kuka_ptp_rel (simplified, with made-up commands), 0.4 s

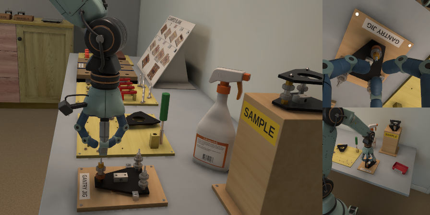R joints 26 12 113 7 46 -110, 369 -186 97, 0 0 -100, 19 98 0, 20, tips 0 -18 133, 16 9 132, -15 9 132. Torso joints 156. Base. Camera 204 -803 440, 41 84 -34, 91 -40 10

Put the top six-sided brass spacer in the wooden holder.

PTP_REL {A1 -0.10, A2 2.05, A3 1.01, A4 0.56, A5 -3.03, A6 19.30}
GRIP(20.9)
